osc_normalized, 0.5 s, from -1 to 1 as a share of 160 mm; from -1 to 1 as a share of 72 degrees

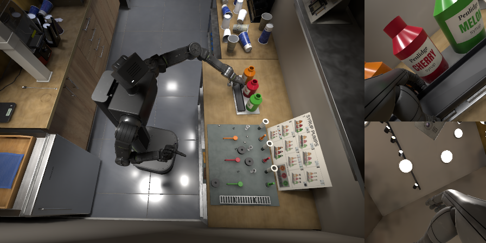R 353 -243 372, 80 -18 57, -57 3 82, 81, tips 13 -10 103, 18 89 104, 3 90 105, -11 90 102, -24 88 86. L 651 447 34, 10 -2 -99, -96 -26 -9, 50, tips 12 -7 105, 18 -69 105, 4 -70 105, -10 -70 102, -23 -66 92. Base. Camera 439 -481 1275, -11 40 -91, 97 22 -1

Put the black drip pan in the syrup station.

[0.000, 0.000, 0.000, 0.000, 0.000, 0.000, -1.00, 0.000, 0.000, 0.000, 0.000, 0.000, 0.000, 0.000, 0.000, 0.000, 0.000, 0.000, 0.000, 0.000, 0.000, 0.000, 0.009, 0.009, -0.027, -0.028, 0.087, 0.002, 0.11, 0.000, 0.000, 0.000, 0.000, 0.000, 0.000, 0.000, 0.000, 0.000, 0.000, 0.000, 0.000, 0.000, 0.000, 0.000, 0.000, 0.000, 0.000]
